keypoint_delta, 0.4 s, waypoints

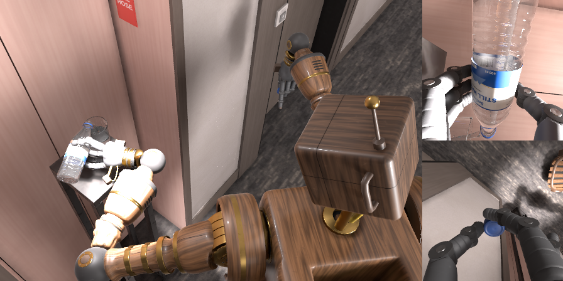R 297 1105 1108, -8 100 5, 10 6 -99, 26, tips 0 -21 145, 23 -3 143, 0 23 146, -23 87 141. L -388 988 717, -98 0 17, -1 -100 -5, 50, tips 0 35 144, 23 -32 147, 0 -33 147, -23 -33 146. Camera 2295, 1 79 61, 100 -2 0

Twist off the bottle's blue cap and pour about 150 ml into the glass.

R500500500502500484499499514t500509497i500500500m500484495r500500500 L501497500500516501500487497t500478494i500513498m500514497r500513498
